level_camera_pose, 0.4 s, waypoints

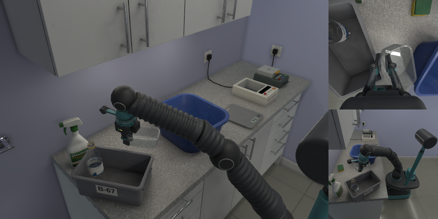R -139 615 763, -6 95 31, 45 -25 86, 9. Camera 760, 0 53 85, 100 0 0
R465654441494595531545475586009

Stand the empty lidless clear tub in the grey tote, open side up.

R461648429487593535544474586000
